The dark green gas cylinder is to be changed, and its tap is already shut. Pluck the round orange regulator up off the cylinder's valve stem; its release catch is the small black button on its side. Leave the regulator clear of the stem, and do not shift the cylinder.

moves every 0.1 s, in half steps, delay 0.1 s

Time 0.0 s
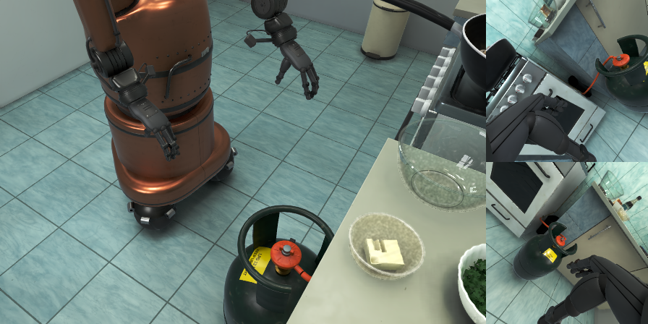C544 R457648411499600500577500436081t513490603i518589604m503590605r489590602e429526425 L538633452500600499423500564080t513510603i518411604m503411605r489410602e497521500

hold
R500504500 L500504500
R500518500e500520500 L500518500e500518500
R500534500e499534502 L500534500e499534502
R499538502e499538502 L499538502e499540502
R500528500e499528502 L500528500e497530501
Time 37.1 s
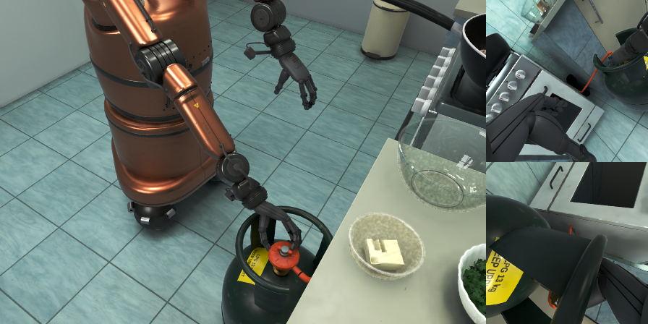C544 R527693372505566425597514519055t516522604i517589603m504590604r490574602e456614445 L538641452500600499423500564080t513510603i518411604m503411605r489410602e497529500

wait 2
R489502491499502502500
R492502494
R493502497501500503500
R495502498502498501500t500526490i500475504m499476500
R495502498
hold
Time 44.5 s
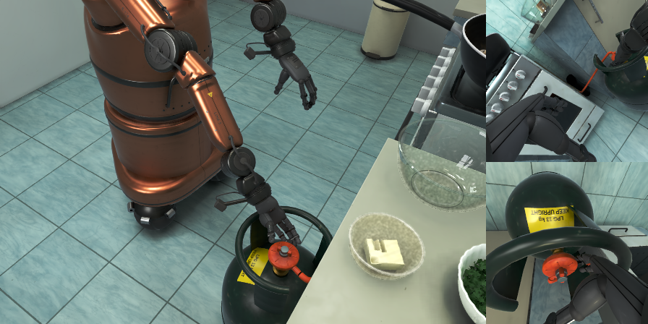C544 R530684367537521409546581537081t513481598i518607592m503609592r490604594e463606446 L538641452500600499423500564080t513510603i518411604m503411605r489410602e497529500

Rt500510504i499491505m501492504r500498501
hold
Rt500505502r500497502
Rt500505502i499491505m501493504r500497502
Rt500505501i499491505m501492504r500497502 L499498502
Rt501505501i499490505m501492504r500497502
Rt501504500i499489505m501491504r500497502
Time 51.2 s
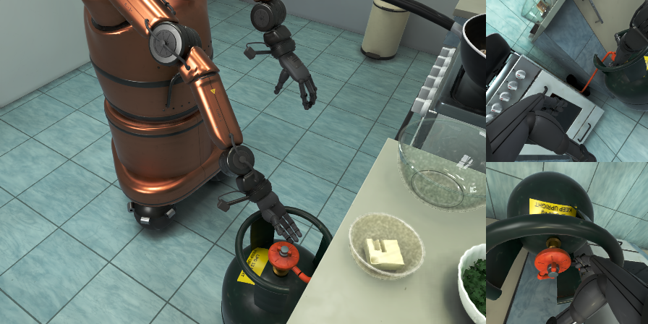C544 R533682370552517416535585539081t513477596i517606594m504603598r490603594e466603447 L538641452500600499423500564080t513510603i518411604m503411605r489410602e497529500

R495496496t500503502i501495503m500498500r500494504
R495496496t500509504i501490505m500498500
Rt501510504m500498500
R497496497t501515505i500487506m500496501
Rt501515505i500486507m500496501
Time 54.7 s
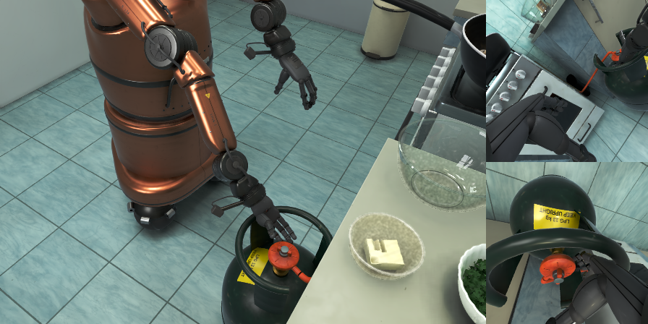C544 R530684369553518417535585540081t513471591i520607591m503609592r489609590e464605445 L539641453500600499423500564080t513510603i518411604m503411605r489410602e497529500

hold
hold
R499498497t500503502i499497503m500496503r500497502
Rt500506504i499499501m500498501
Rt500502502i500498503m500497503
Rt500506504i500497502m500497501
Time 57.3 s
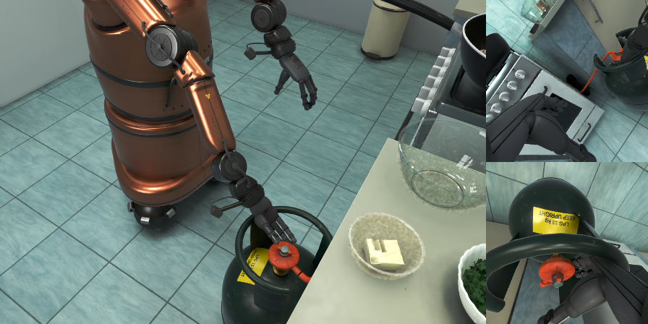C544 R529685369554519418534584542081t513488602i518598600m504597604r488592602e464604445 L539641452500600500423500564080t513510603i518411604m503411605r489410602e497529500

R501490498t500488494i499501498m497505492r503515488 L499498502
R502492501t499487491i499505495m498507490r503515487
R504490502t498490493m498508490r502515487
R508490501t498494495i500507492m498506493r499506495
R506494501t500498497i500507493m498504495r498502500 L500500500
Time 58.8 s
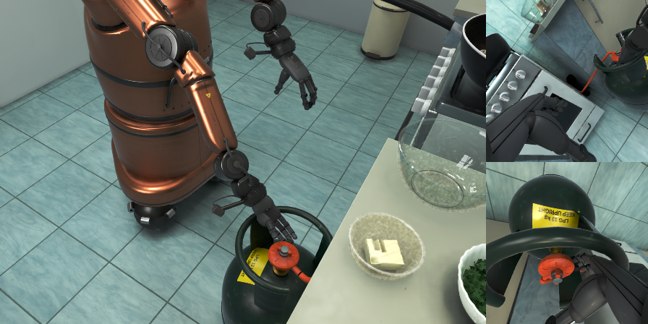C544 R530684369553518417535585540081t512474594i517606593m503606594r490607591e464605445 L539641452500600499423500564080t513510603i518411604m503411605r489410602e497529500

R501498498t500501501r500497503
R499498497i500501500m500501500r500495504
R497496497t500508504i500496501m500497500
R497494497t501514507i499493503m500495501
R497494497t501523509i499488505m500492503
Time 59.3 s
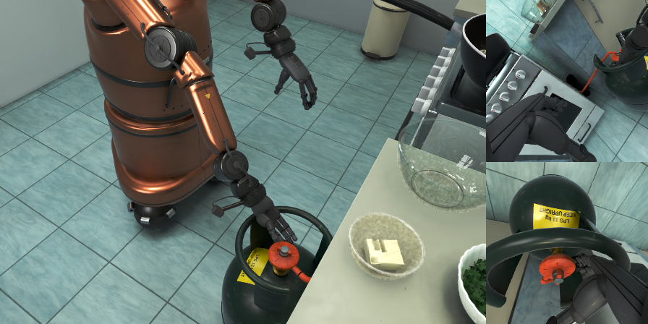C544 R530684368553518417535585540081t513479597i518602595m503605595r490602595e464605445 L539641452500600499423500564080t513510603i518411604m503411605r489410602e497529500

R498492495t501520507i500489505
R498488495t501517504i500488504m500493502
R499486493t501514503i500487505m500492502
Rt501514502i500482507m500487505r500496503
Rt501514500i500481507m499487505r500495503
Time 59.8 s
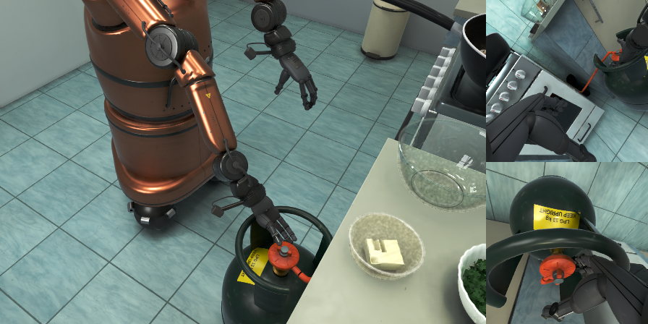C544 R530684368553518417534585541081t514505606i517600596m504603596r490601595e464604445 L539641452500600500423500564080t513510603i518411604m503411605r489410602e497529500

Rt501512499i500481507m499487505r500495503
Rt500510499i499479507m499486505r500495503
Rt500507499i499479507m499486505r500496503
Ri500478506m499486504r500496502
R499482488t499503499i500478506m499485504r500496502
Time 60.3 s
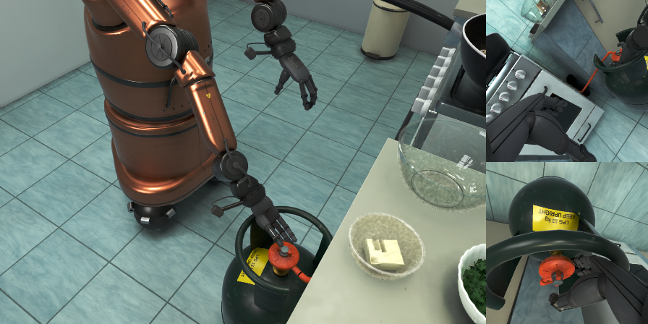C544 R530685369553519417534585541065t515520605i517597599m505599600r490595600e464604445 L539641452500600500423500564080t513510603i518411604m503411605r489410602e497529500

Rt498466498i501494505m499493505r500498501
Ri501493505m498491505
Ri501490505m498490505
Ri501486506m497485505r500499500
R500488489t500490495i501493503m497491502r501506496
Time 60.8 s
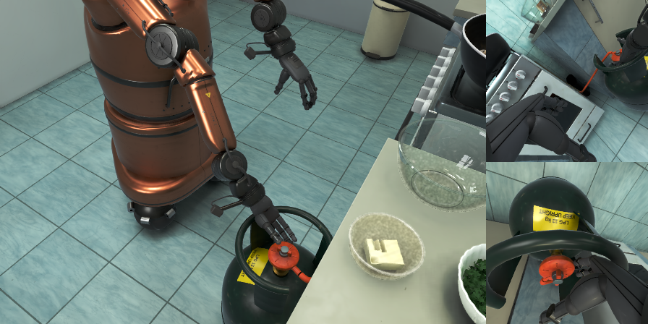C544 R530684369553519418534584541081t513491604i517599600m505600602r489592601e464603445 L539641452500600499423500564080t513510603i518411604m503411605r489410602e497529500

R499490493t500492496i501493503m497491501
R502492496t500493496i501496500m496495498r501508495
R504494500t501488492i501505494m497501493r500514490
R506494501t500489493i501506493m497502493r500510492
R508492501t499492494i501506493m497503493r500507495
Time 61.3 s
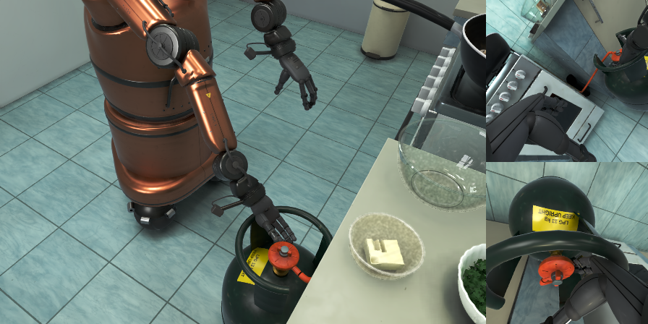C544 R530684369553518417534585540081t513477597i518600597m504602597r490604593e464604445 L539641452500600500423500564080t513510603i518411604m503411605r489410602e497529500

R506494501t499497496i500505496m497502496
Ri499504499m498501498
Rm501503500 L498500499
Rm502503502
hold
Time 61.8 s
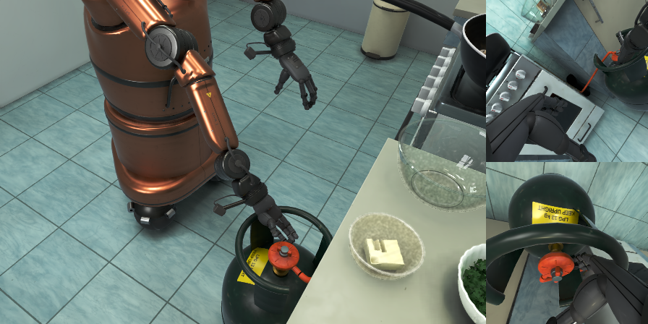C544 R531684369553518417535585540081t512472592i518607592m502606592r490608590e464604445 L538641452500600499423500564080t513510603i518411604m503411605r489410602e497529500

R499500502
R499502502
Rt500503503i500498501m500499500r500496503
Ri500496503m500498501
Rt500500501m500496503
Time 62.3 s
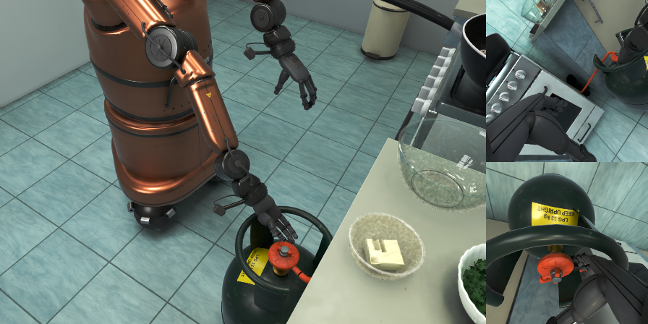C544 R531684369553518417535585540081t512473593i517606593m503607594r490606592e464605445 L538641452500600499423500564080t513510603i518411604m503411605r489410602e497529500

Rt500501501i500498501m500499501 L501498503
Rt500508504i500495502m500497501
Rt500502501i500499501m500499500
Rt500503501i500496502m500498501r500496503
R500500500t501507503i500494503m500496502r500495504
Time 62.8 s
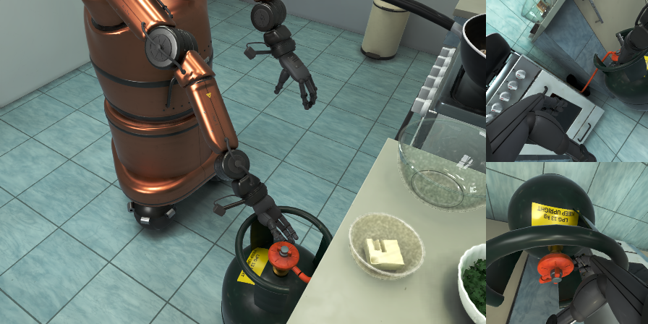C544 R531684369553518417535585540081t512478596i517601596m503604595r490604593e464605445 L539641453500600499423500564080t513510603i518411604m503411605r489410602e497529500

Rt501514506i500490504m500494502
Rt501513506m500494502
Rt500510504i500493503r500498501
Rt500507503i500493503m500495502
Rt500506502i500492504m500494503r500497501
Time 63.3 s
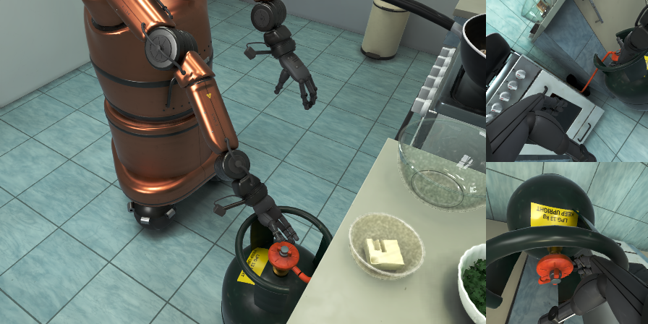C544 R531685370553518417535585541081t513492602i517596599m503601597r490599597e464605445 L539641453500600499423500564080t513510603i518411604m503411605r489410602e497529500

Rt500506501i500491504m500493503r500497502
Rt500505501i500490504m500493504r500496502
Rt499483494i501505498m500500502r500503498
Rt499485496i501504499m500502500r499499500
R498492495t500493498i501501500m500500499
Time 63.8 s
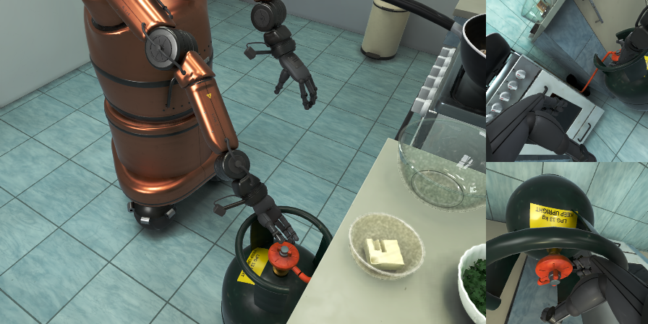C544 R531685370553518417535585541081t513491603i517597599m503601599r490597598e464605445 L539641453500600499423500564080t513510603i518411604m503411605r489410602e497529500

R498494495t500509502i500494502m500496500
Rt500520504i500489504m501492502r500499501 L500500500
R497494497t500518503i500488504
Rt500513502i500489504
Rt500507501
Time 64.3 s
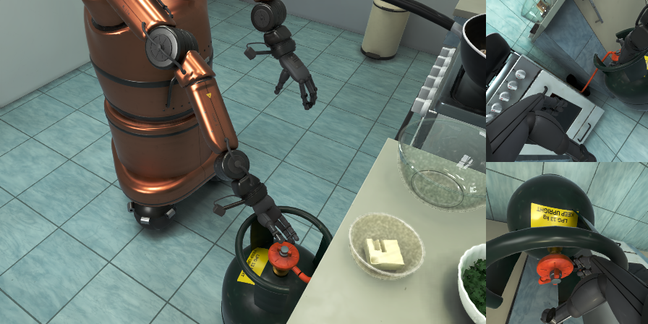C544 R531684370553518417535585541081t513503604i518597599m503601598r489595599e464604446 L539641452500600500423500564080t513510603i518411604m503411605r489410602e497529500

hold
Rt500502500m500493502
Rt501509500i500486505m500491503
Rt502525497i499477505m500487503
R497490492t500476496i500498502m500493504r500494503
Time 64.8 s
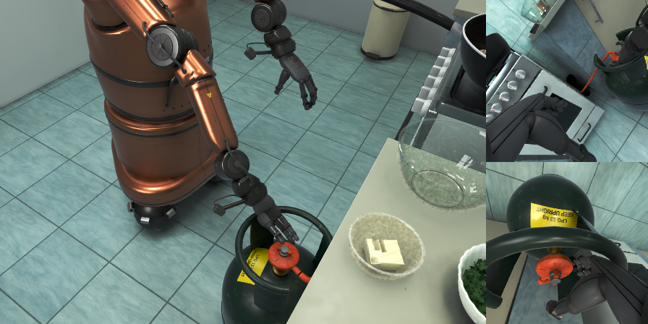C544 R531685370553518417535584541069t513515605i517595600m503600599r489595599e464604446 L539641452500600500423500564080t513510603i518411604m503411605r489410602e497529500

R496488489t500476499i500489506m501486508
R494484489t499475500i501496504m501492505r500493502
R493488490t500491499i501485507m501481507
R495488487i500483506m501479505
Ri500481507m501476505
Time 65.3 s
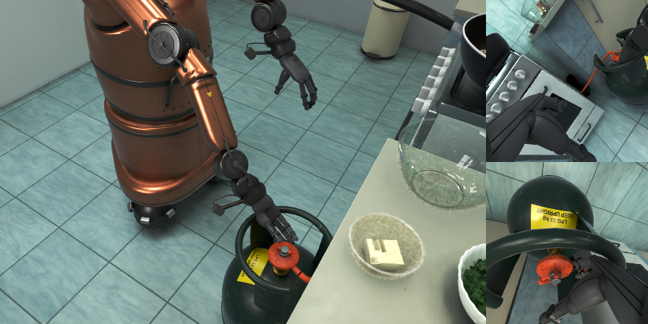C544 R530684370554519418534584541081t513493604i518597601m503599603r489587602e465603446 L539641452500600500423500564080t513510603i518411604m503411605r489410602e497529500

Ri500479507m501475504
R498486486i500478507m501474503
Ri500478506m502474502
Ri500477506m503475501
Ri499476506m503475501
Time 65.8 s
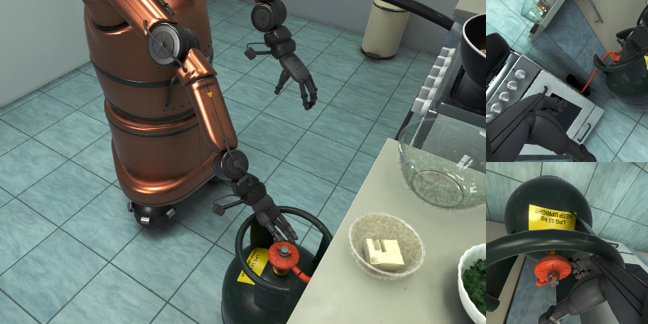C544 R531685371554520418534584543081t513492604i518593603m501592605r489587602e465603446 L539641452500600500423500564080t513510603i518411604m503411605r489410602e497529500

Ri499475506m503474501
Ri499474506m504474500
R493482482i498473506m504474500
R494478480i498472506m504474500
R496474479i498471505
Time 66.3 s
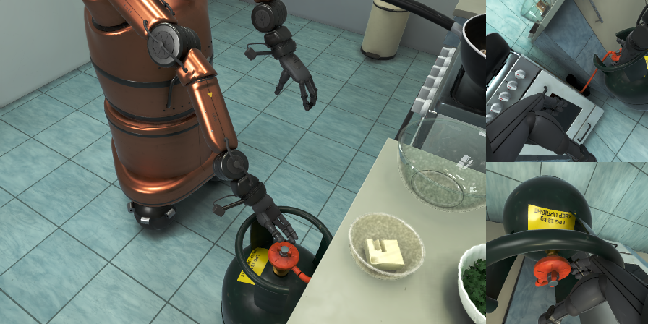C544 R531685371555520419534584543081t513492604i519592603m501589605r489587602e465603445 L539641452500600500423500564080t513510603i518411604m503411605r489410602e497529500

R496472479i498470505m505473499
Ri498468505
Ri497467505m505473499
Ri497466505m505473499
Ri497465504m505473499
R496470479i497464504m505472499
R498466479i496463504
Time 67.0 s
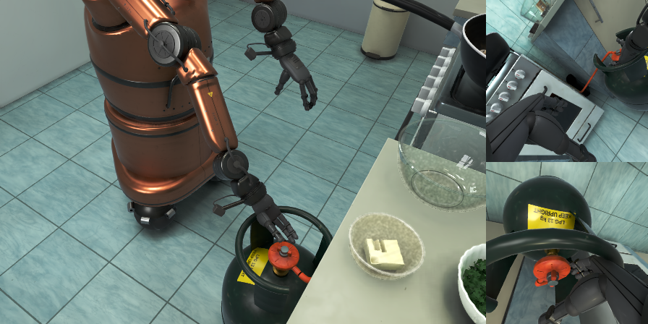C544 R531685371555520419533584544081t513492604i520592603m502588605r489587602e466602445 L539641452500600500423500564080t513510603i518411604m503411605r489410602e497529500

R500464480i496462504
Ri496461504m505471499
Ri496461504
R498466479i495461504
Ri495461504m506470499
R501462478i495461504
R503458477i495461504
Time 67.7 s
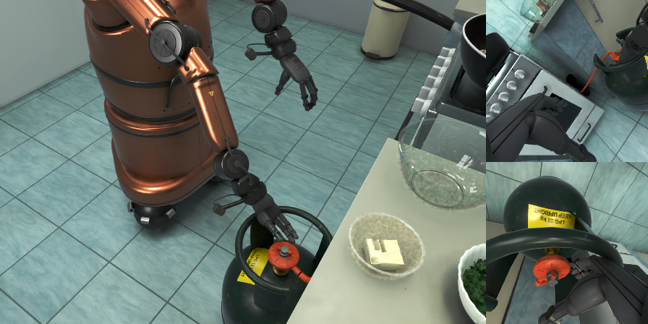C544 R531685371555521419533584544081t513492604i520592603m502589605r489587602e466601446 L539641452500600500423500564080t513510603i518411604m503411605r489410602e497529500

Ri495461504m505469499
Ri499493499m502496500
R503502499i501525499m499517502
R504498502i501533498m498522502
Ri502528497m498519500
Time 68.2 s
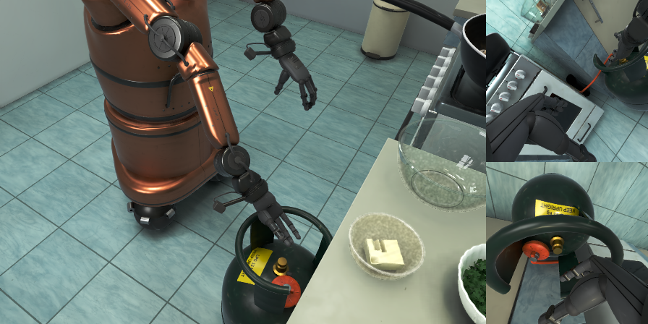C544 R531679368553518417535585540068t513492604i516569608m507575606r489587602e467599445 L539641453500600499423500564080t513510603i518411604m503411605r489410602e497529500

Ri502517497m499512499 L498498499
R500498500t500498499i501512497m497509499r500503500
R493476506t500490495i501520490m498518492r500513494
R485452515t500481489i500522487m498523487r500521488
R479430523t497481488
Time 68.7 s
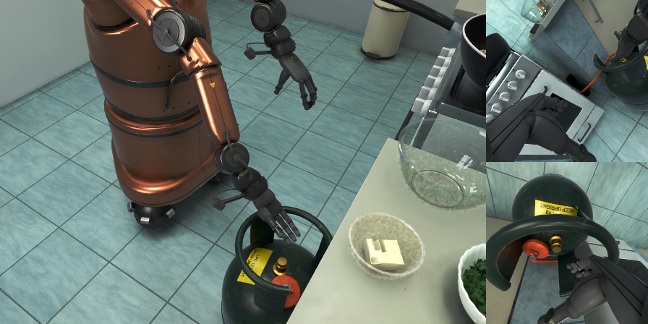C544 R530674369553517417535585540081t513484601i518597600m504598600r489598597e472591447 L539641452500600499423500564080t513510603i518411604m503411605r489410602e497529500

R474426530i500511492r500511492
R470424533t500494494i500505496
R468426534t502498498
R465426535t502499499
R464428537502498501500
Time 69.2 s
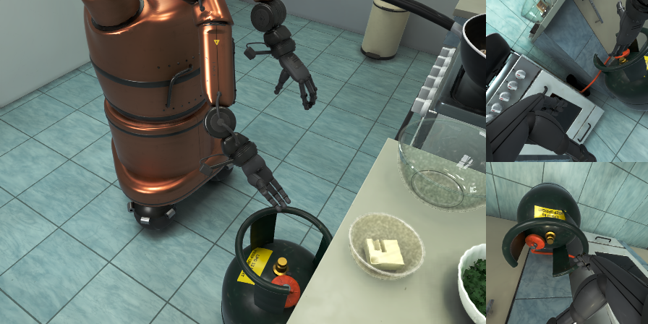C544 R522654378553517417535585540081t513471591i518608592m503609593r489609589e481566457 L539641452500600499423500564080t513510603i518411604m503411605r489410602e497529500

R463430539
R462434538500500500500
R465442535
R472452529e500454530
R484472517
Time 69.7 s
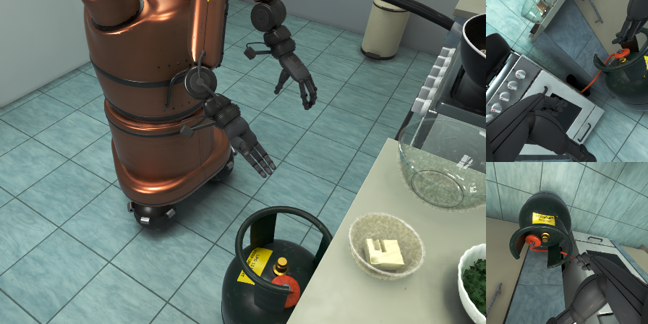C544 R513638387553518417535584541081t513471591i518608591m503609593r489609589e481548465 L539641452500600499423500564080t513510603i518411604m503411605r489410602e497529500

R495490507
R498498499
hold
hold
hold
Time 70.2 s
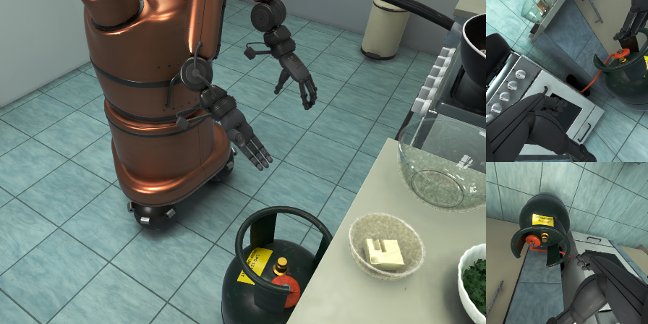C544 R512637388553518417535584541081t513471591i518608591m503609593r489609589e481547466 L539641452500600499423500564080t513510603i518411604m503411605r489410602e497529500

hold
hold
hold
hold
hold
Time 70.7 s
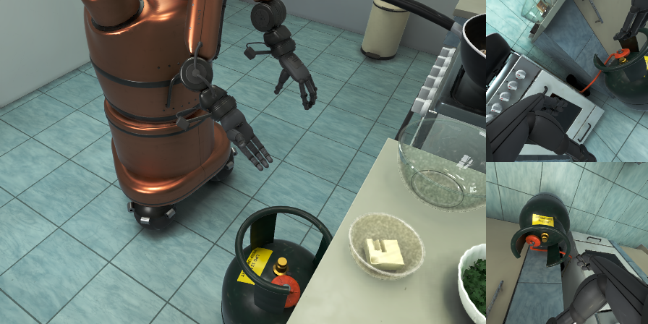C544 R512637388553518417535584540081t513471591i518608591m503609593r489609589e481547466 L539641452500600499423500564080t513510603i518411604m503411605r489410602e497529500

done
